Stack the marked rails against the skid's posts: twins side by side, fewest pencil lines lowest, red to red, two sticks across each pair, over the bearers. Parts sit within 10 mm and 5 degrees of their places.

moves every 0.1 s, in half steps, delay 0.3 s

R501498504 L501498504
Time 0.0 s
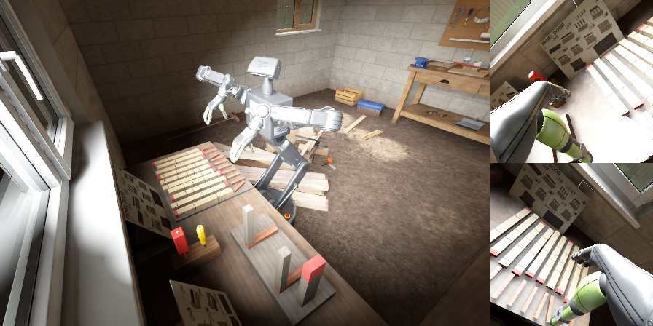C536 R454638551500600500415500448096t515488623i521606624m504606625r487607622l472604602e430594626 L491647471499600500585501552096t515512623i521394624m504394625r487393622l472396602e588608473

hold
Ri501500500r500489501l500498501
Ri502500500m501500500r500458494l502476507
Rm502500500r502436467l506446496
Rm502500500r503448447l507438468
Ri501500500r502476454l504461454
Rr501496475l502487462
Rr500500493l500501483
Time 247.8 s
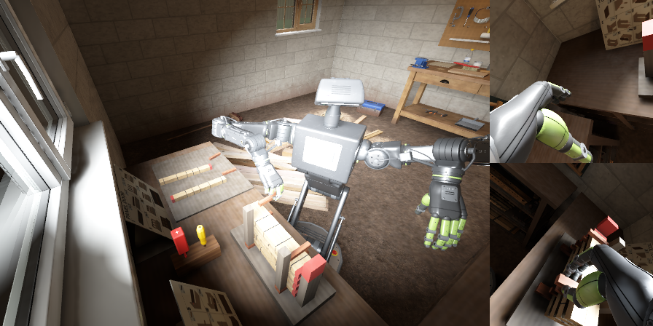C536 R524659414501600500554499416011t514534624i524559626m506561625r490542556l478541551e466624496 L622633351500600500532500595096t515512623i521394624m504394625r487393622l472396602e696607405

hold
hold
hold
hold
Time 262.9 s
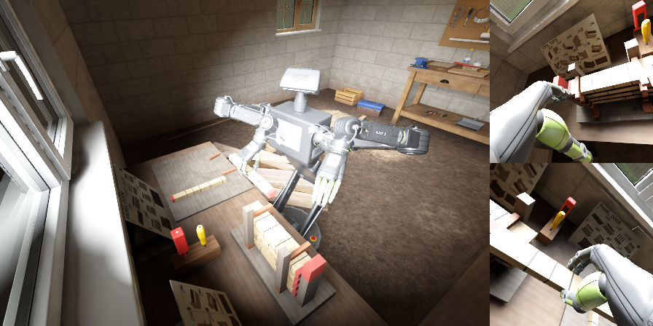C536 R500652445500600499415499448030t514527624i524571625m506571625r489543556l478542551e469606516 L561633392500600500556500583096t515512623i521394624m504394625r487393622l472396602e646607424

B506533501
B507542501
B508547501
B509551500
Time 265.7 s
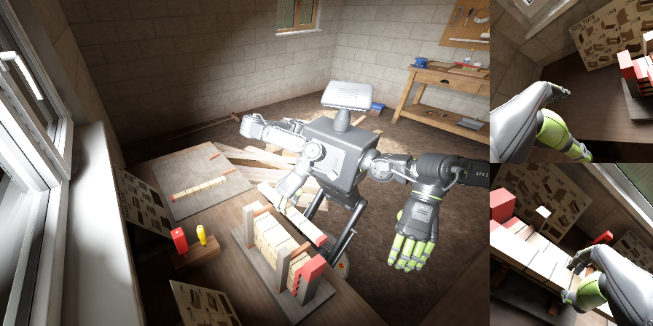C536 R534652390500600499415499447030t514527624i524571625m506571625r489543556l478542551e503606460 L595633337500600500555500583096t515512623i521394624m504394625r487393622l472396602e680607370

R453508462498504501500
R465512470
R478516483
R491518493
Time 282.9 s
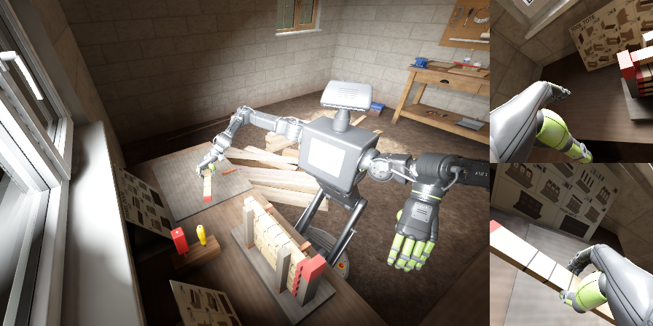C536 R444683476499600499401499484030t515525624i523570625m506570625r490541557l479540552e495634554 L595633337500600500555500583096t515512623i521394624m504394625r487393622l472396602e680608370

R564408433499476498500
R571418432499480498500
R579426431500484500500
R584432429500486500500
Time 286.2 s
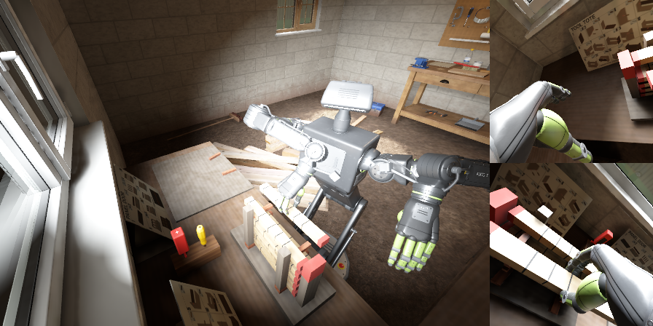C536 R536653390500600499415500448030t514525624i523569625m507570625r490543556l478542551e508596463 L595633337500600500555500583096t515512623i521394624m504394625r487393622l472396602e680607370

R489522483
R493518494
R499514503
R502508506
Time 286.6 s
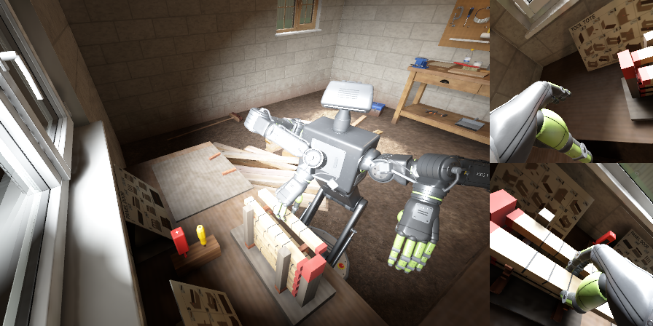C536 R533656384500600499414499449030t514525624i523569625m507570625r490543556l478542551e508599460 L595633337500600500555500583096t515512623i521394624m504394625r487393622l472396602e680607370

hold
Rt505540483i498480494
hold
Rt504531489i499485496m499485495
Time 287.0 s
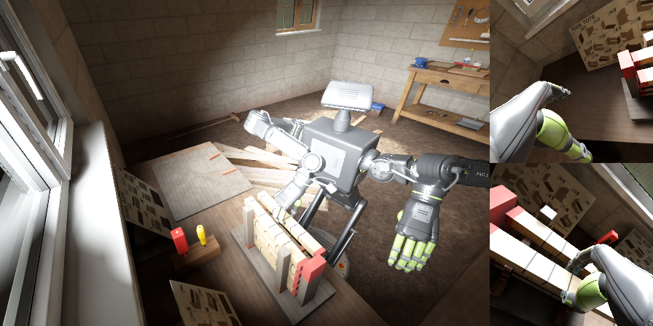C536 R532659384499600498414499449030t514525624i523569625m507570625r490543556l478542551e508601459 L595633337500600500555500583096t515512623i521394624m504394625r487393622l472396602e680607370

Rt501511498i500495499m499495499
Rt500499500i500501500m500501500
Rt500497500i500503500m500503500
Rt500496499i500505500m500505500
Rt500494500i500506500m500506500r500498503l500498504
R501496504499500503500t501496500i500504500m500504500l500499503
R504488505490500519500t501499500i499500500m500499500r500498507l501498506
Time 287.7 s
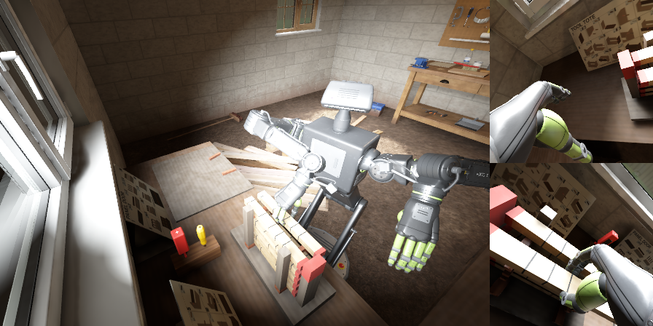C536 R532659384500600498414499449034t514522624i524571625m507572625r490543556l478542551e508601459 L595633337500600500555500583096t515512623i521394624m504394625r487393622l472396602e680607370

R505482507481500533500i500498500m500498500r500500504l500500503e533468492
R505484507478500538500r500499503l500500503e534474487
R501488504481500535500r500500502l500500502e518502480
R490492497488500524500e498524484
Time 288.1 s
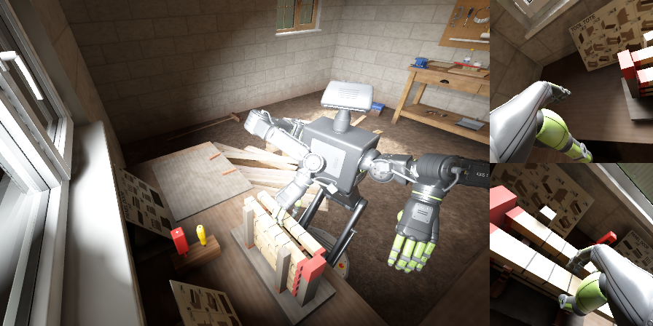C536 R532659384494600495414493450043t515518624i524576625m507576625r490541560l478540554e509599458 L595633337500600500555500583096t515512623i521394624m504394625r487393622l472396602e680607370

R477496490492500512500r500500502e488532490
R469498486t500501500r500500502l501500501e486522497
R470498488
R479498491t500502500r500500502
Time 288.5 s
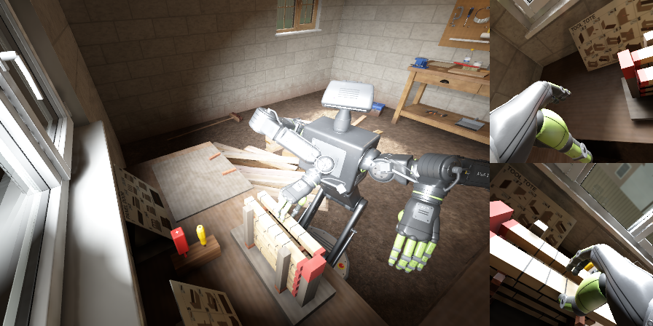C536 R532656383471594482419466452041t515518624i524574625m507574625r490541563l478540558e512599455 L595633337500600500555500583096t515512623i521394624m504394625r487393622l472396602e680607370

R490498495t500502501l500499501
R496498500
Rt500502500
hold
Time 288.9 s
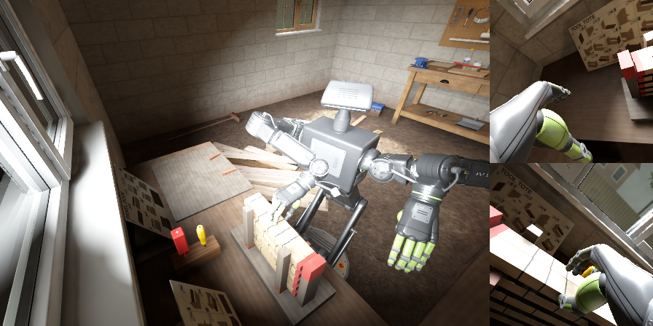C536 R526656380469593481420464453041t515518624i524574625m507574625r490541565l479540559e510602456 L595633337500600500555500583096t515512623i521394624m504394625r487393622l472396602e680607370

Rt500503500
hold
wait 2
R502496506t501504499i500499500m500499500
R519484521t500502499i500495500m500495500
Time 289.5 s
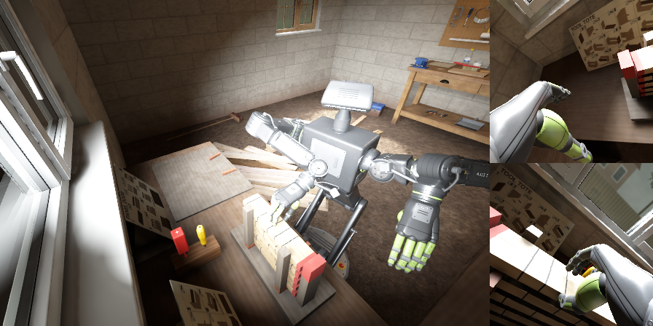C536 R525656379469593481420464453040t515519625i524574625m507574625r490541566l479539560e509602456 L595633337500600500555500583096t515512623i521394624m504394625r487393622l472396602e680607370

R534470538
R526462557i500495500m500495500
R498464567t500499500i500495500m500495500
R450474570t501509499i499496499m500496499r500500499l500500499e457482568
R410484568t500504500i500498500m500498500l501500500e441492591
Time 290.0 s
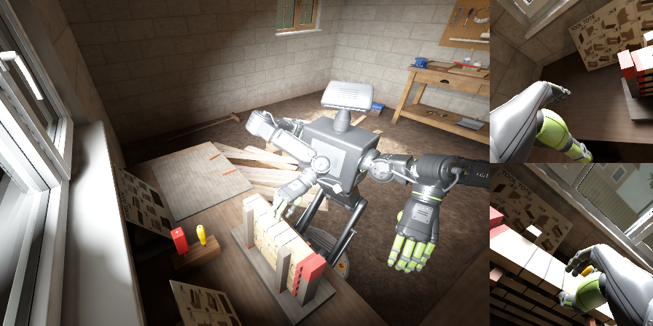C536 R529653383469593481420463453034t515521624i524570625m507571625r490541566l479539560e510600457 L595633337500600500555500583096t515512623i521394624m504394625r487393622l472396602e680607370

R390490565t500504500e437506603
R385492563t500502500i500499500m500499500e441516608
R387494564502502499500t501517496i499492498m499492497r500500498l500501498e450522609
R390496565500506500500t500502500i500500501m500500501r500500501l500501500e458528608
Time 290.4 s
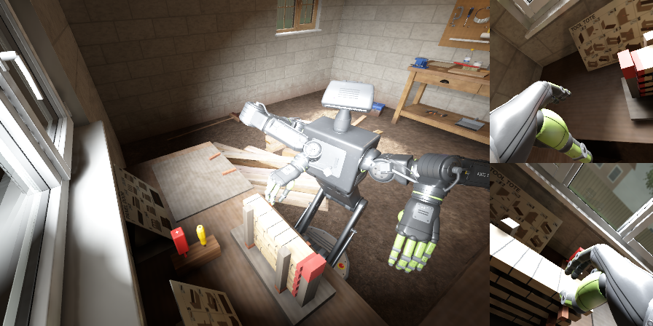C536 R520647397469593480420463453025t516526624i523565625m507566625r490540566l479539559e501596471 L595633337500600500555500583096t515512623i521394624m504394625r487393622l472396602e680607370

R395502572499510498500t500506498i500497499m500497499r500500499l500500499e467532605
R399510577500514496500t499492502i501504501m500504502r500500501l500500501e476534601
R405520583500520494500e484536594
R410526590499526492500m500503501l500500501e490538587
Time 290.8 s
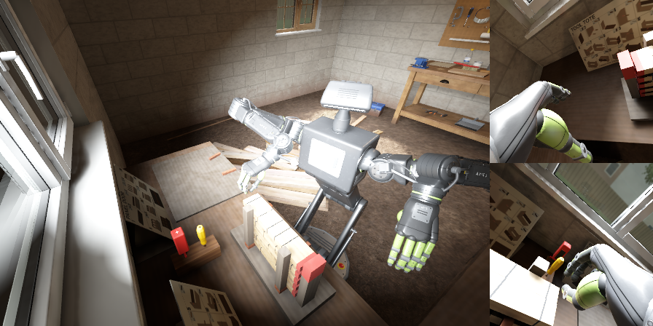C536 R495646410469593481419464455011t516535622i523561624m506562624r490540565l479539558e489601496 L595633337500600500555500583096t515512623i521394624m504394625r487393622l472396602e680608370

R419532595499532492500e496536579
R428538598498536490500i500501500e501536570
R438546603499540487500e503538565
R446548604499542487500e506538562
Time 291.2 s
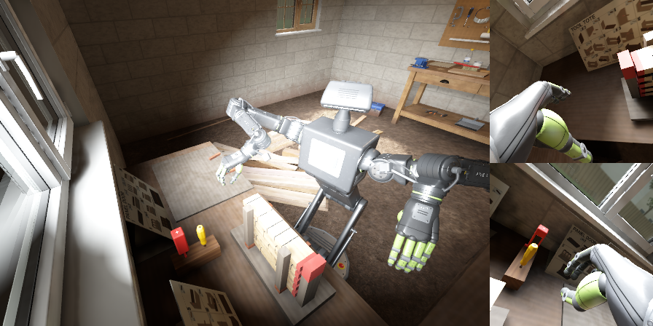C536 R474651428471595485411468467022t515528624i524565625m506565625r490540566l479539559e485609517 L595633337500600500555500583096t515512623i521394624m504394625r487393622l472396602e680608370

R450548609499542487500e512538564
R454546610500538489500
R460546614500536489500
R464544614498532490500
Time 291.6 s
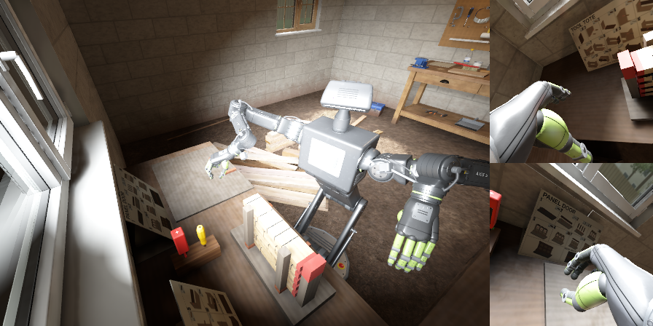C536 R459661450477597492403476494023t515528624i524566625m506566625r490540566l479539559e486617532 L595633337500600500555500583096t515512623i521394624m504394625r487393622l472396602e680608370

R469540616499528492500
R472540618500526494500
R475538619502524493500
R477536620500522494500
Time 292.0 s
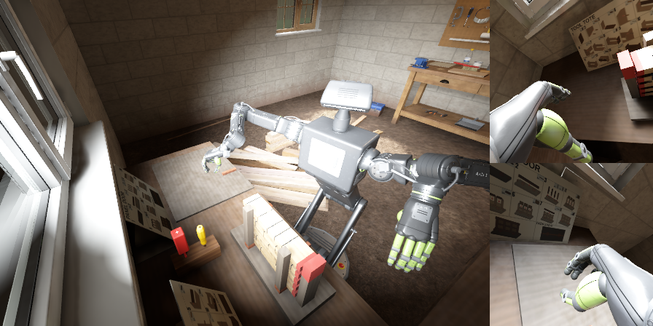C536 R450671474484599496403485521023t515528624i524566625m506566625r490540566l479539559e491627547 L595633337500600500555500583096t515512623i521394624m504394625r487393622l472396602e680608370

R480534621500520494500
R482534620500518494500e562548551
R482532622500516496500
R484534622500516496500
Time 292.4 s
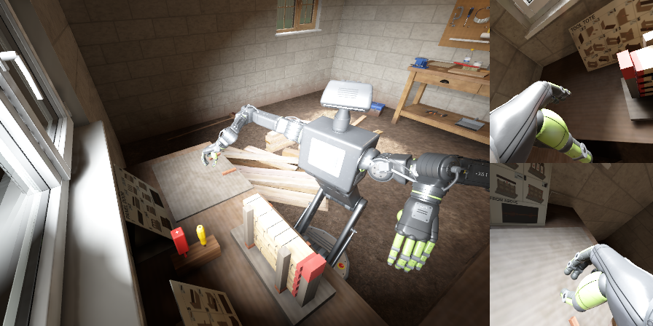C536 R443681503489599498409491540023t515528624i524566625m506566625r490540566l479539559e505639566 L595633337500600500555500583096t515512623i521394624m504394625r487393622l472396602e680608370

R483534624500518496500
R482534622500518496500
R484534620500516496500e539522517
R483534618500516496500e530520512
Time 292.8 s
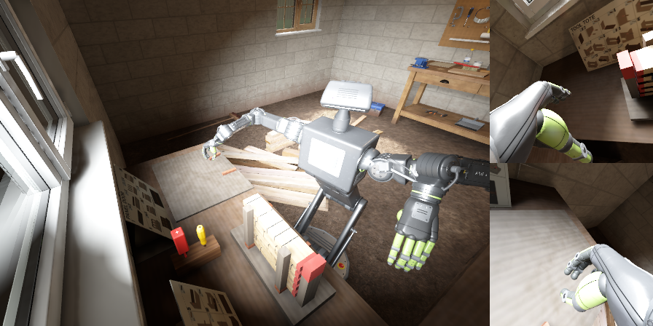C536 R440688527493600499413494550023t515528624i524566625m506566625r490540566l479539559e515646573 L595633338500600500555500583096t515512623i521394624m504394625r487393622l472396602e680608370

R484536609500516496500e520512507
R487540595500516496500e512508504
R492540559501512497500
R497534525501508497500
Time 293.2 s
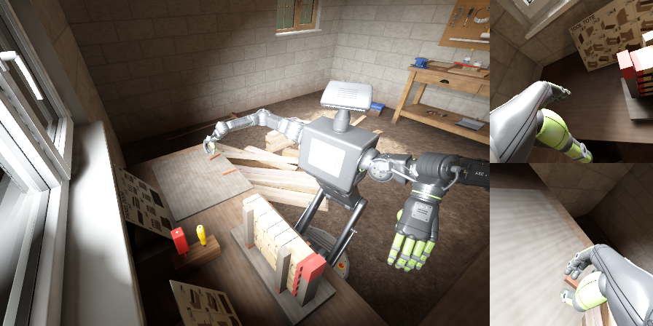C536 R435696557497600499421498561023t515528624i524566625m506566625r490540566l479539559e525651578 L595633338500600500555500583096t515512623i521394624m504394625r487393622l472396602e680608370

R500518506
hold
hold
hold
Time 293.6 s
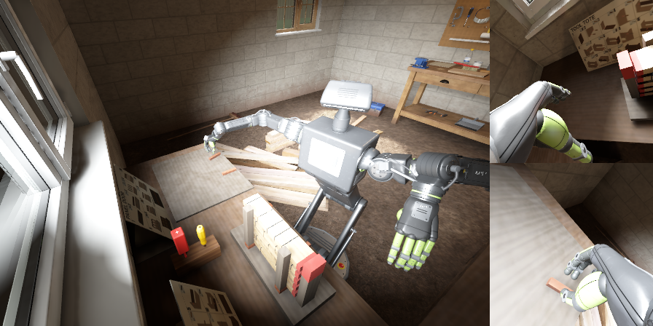C536 R434704568500600499426501567023t515528624i524566625m506566625r490540566l479539559e525651578 L595632338500600500555500583096t515512623i521394624m504394625r487393622l472396602e680608370

hold
R499498498
R498506501
R497520503
R497530503498498501500
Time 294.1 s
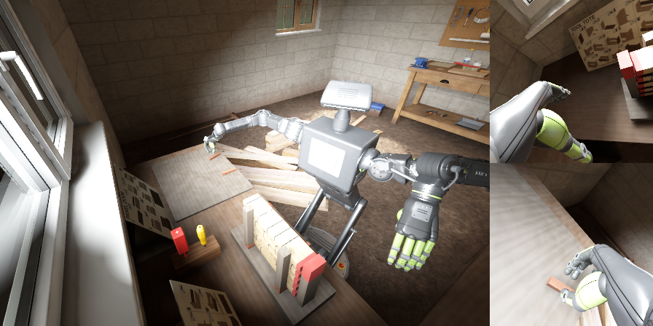C536 R434705568500600499426500567023t515528624i524566625m506566625r490540566l479539559e525651578 L595633338500600500555500583096t515512623i521394624m504394625r487393622l472396602e680608370

R498532501
R498528501
R500524500501500502500
R502518499
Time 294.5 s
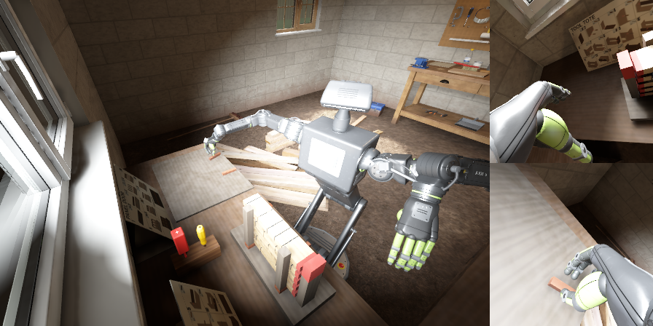C536 R433709569500600499426501567023t515528624i524566625m506566625r490540566l479539559e524651578 L595633338500600500555500583096t515512623i521394624m504394625r487393622l472396602e680608370

R501514497
R499508498
hold
hold
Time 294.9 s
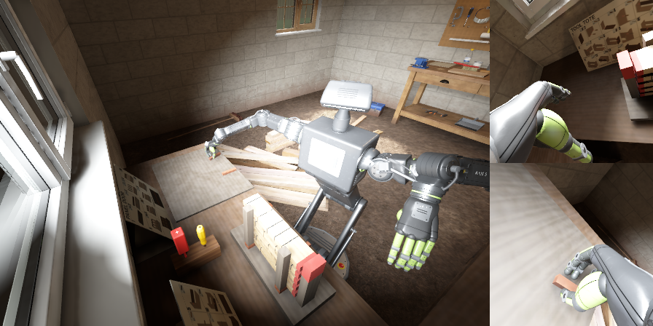C536 R433715569499600499426500567023t515528624i524566625m506566625r490540566l479539559e524651577 L595633338500600500555500583096t515512623i521394624m504394625r487393622l472396602e680608370

hold
hold
R501498497
R502500495
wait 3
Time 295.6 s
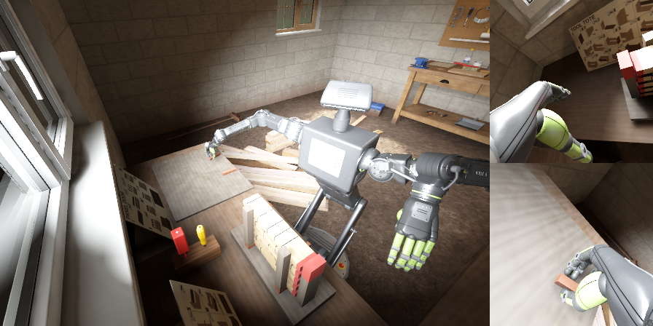C536 R433716569499600499426500567023t515528624i524566625m506566625r490540566l479539559e523651577 L595633338500600500555500583096t515512623i521394624m504394625r487393622l472396602e680608370

Rt500504500i500495500m500495500
R500502500
Rt500504500i500495500m500495500
Rt500504500i500494500m500495500
Rt500504500
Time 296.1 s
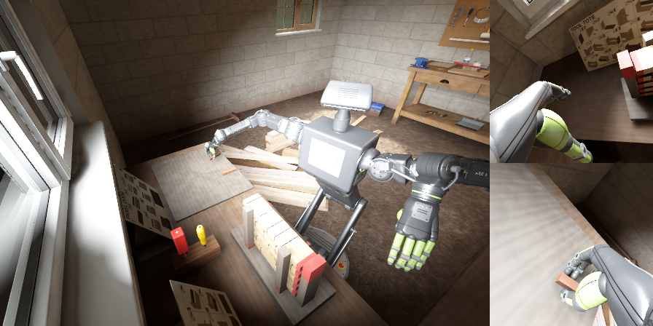C536 R433716568499600499426500567022t515528624i524566625m506565625r490540566l479539559e523651577 L595633338500600500555500583096t515512623i521394624m504394625r487393622l472396602e680608370

Rt500500499i499498500m500499500
Rt501506498i499497498m500497498r500500499l500500499
R501498497t501512496i499494497m500495497r500500497l500500497
R501470497t501516495i499493497m499493496l501500497e507508502
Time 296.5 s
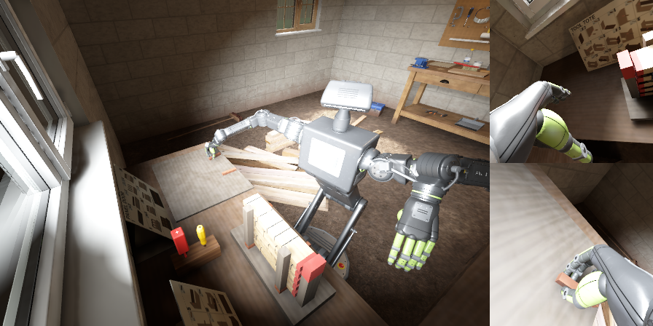C536 R433716568499600499426500567014t515532625i524561626m506560626r490540566l479539559e523651577 L595633338500600500555500583096t515512623i521394624m504394625r487393622l472396602e680608370

R501440497m499494497r500500497
R502426489500496500500r500500497l501501498
R503426475500488500500l500500498
R509440451500476500500t502514496m500493497r500500497l500500498
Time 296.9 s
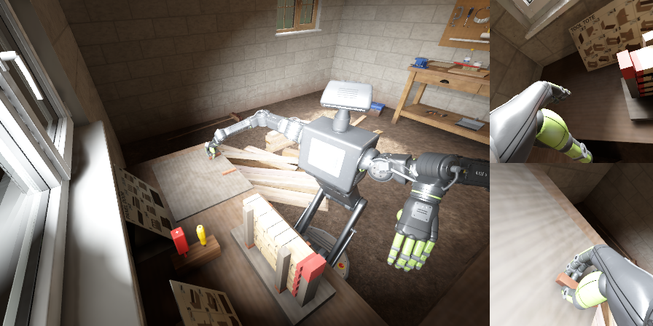C536 R433714568499600499426500567012t515533624i524560625m506559625r490540563l479539557e524651577 L595632338500600500555500583096t515512623i521394624m504394625r487393622l472396602e680608370

R515452428500466500500r500500497l500500498e508502503
R519454405500456500500e505502502
R522452389500448500500r499501497l500501498e500502500
R525450386500446500500e492498497
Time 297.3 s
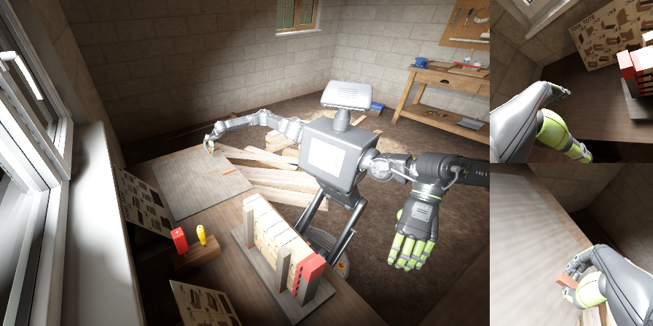C536 R435698561499600499418500557011t515533624i524560625m506559625r491540560l479539554e527651579 L595633338500600500555500583096t515512623i521394624m504394625r487393622l472396602e680608370

R524448384500444500500e485492495
R525450386499444498500r500501499l500501499e477490491
R528452389497446499500e472488487
R533452391498446501500e472486487
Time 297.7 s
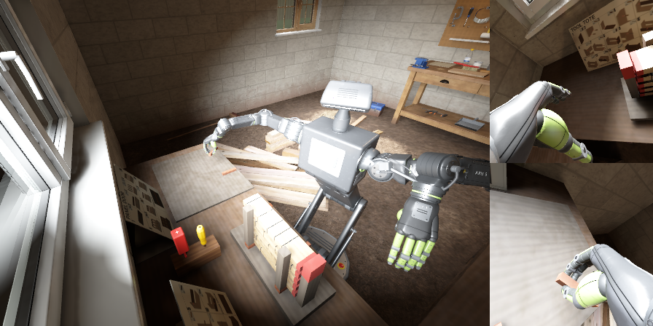C536 R439689541499600499404499527011t515533624i524560625m506559625r490541557l479540552e526651579 L595632338500600500555500583096t515512623i521394624m504394625r487393622l472396602e680608370

R539452393500446500500r500501499e469488486
R543452394499444498500
R549454393497444499500
R555456398498446501500
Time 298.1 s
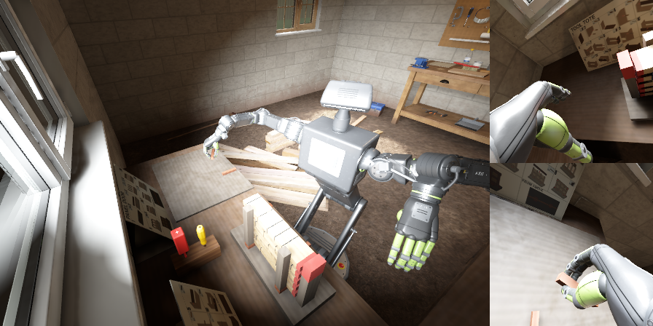C536 R446679517499600499401499486011t515533624i524560625m506559625r490542557l478541551e521648576 L595633338500600500555500583096t515512623i521394624m504394625r487393622l472396602e680608370

R560456400498446501500
R564456403499446498500
R567458406499446498500
R572458408498446501500
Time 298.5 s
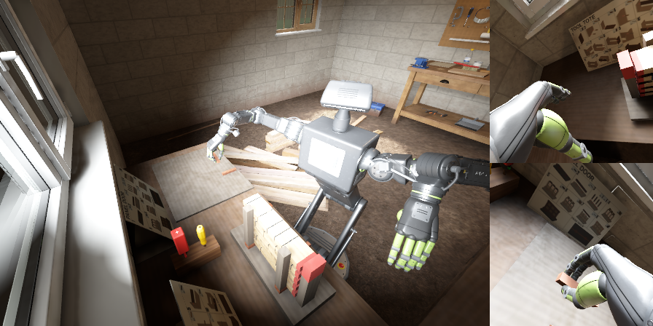C536 R457669494499600499415499447011t515533624i524560625m506559625r490542556l478541551e513644572 L595633337500600500555500583096t515512623i521394624m504394625r487393622l472396602e680608370

R578458408498446501500
R582460411499446498500
R581462414499448498500e459446443
R580464412498450501500
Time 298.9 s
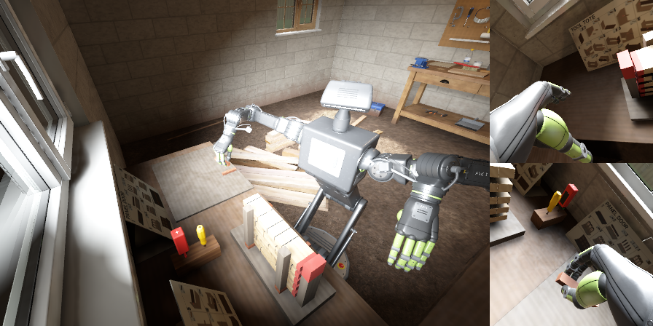C536 R474659471499600499448498414011t515533624i524560625m506559625r490542556l478541551e501634561 L595633337500600500555500583096t515512623i521394624m504394625r487393622l472396602e680608370

R579466410498452501500
R580472407499454498500
R578474406499458498500
R577478404500462500500e473448397
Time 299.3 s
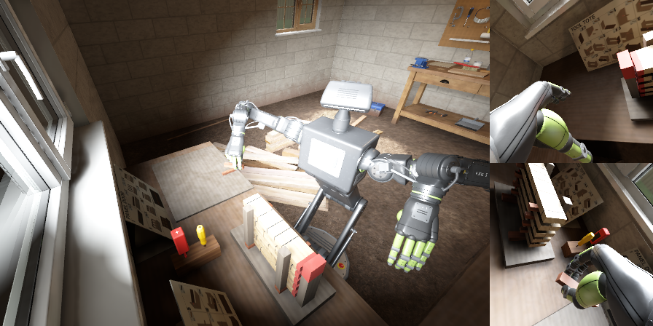C536 R492651452499600499485499401011t515533624i524560625m506559625r490542556l478541551e492622547 L595633337500600500555500583096t515512623i521394624m504394625r487393622l472396602e680608370

R576482402498466501500e481452389
R574488401498470501500e489462387
R572492402497472499500e498470381
R571496400497476499500e506476380
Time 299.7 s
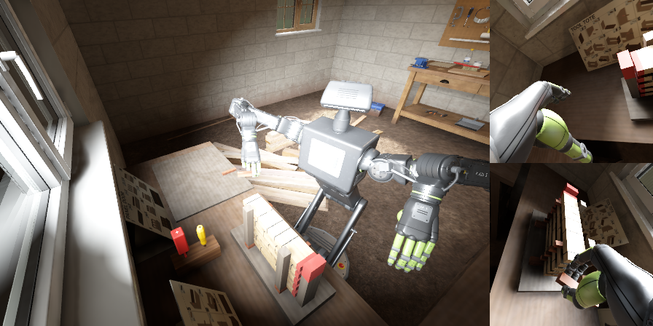C536 R507647434500600500513500401011t515533624i524560625m506559625r490542556l478541551e487613530 L595633337500600500555500583096t515512623i521394624m504394625r487393622l472396602e680608370

R571498400498480501500e514482379
R569502399498484501500e523488380
R567506400498486501500e532492383
R567508400498488501500e542498386
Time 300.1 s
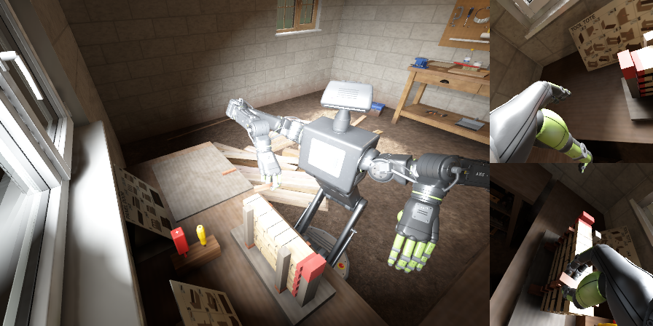C536 R523645411500600499534499406011t515533624i524560625m506559625r490542556l478541551e486606504 L595633337500600500555500583096t515512623i521394624m504394625r487393622l472396602e680607370

R565510400498490501500e548506390
R561508402498490501500t500514495r500501500e554512394
R554506411497490499500e556516406
R542504435497492499500
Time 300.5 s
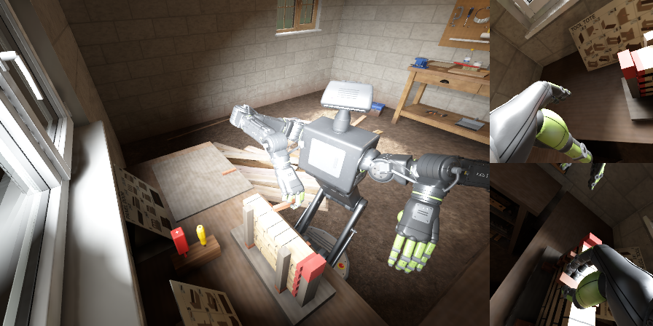C536 R539646389500600500545500411011t515533624i524560625m506559625r490542556l478541551e493604478 L595633337500600500555500583096t515512623i521394624m504394625r487393622l472396602e680608370

R526502460498496501500
R511498483
hold
hold
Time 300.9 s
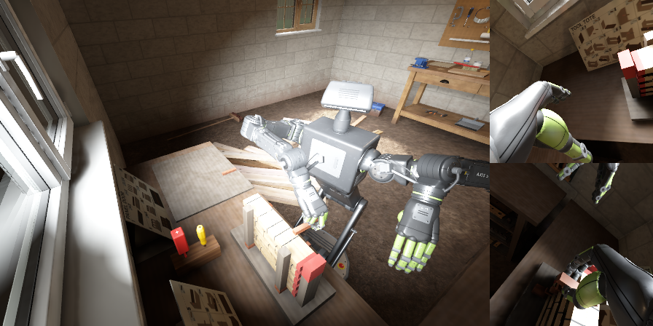C536 R551649369501600500551499414011t514533624i524560625m506559625r490543556l478541551e504607458 L595633337500600500555500583096t515512623i521394624m504394625r487393622l472396602e680607370

R497498503
R496500501
R484502491500498500500
R471504481500496500500
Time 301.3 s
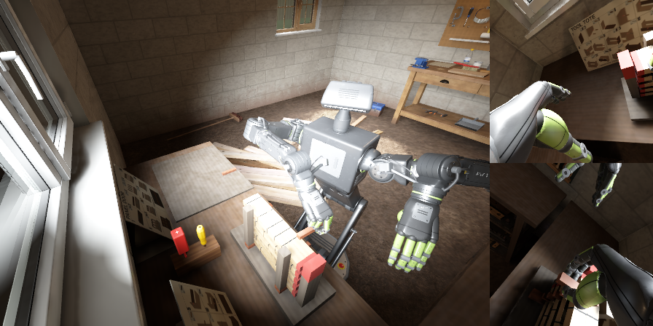C536 R553649367500600499552499414011t514533624i524560625m506559625r490543556l478541551e506607456 L595633337500600500555500583096t515512623i521394624m504394625r487393622l472396602e680607370

R463510476
R465514475499496498500
R475518484
R486518492
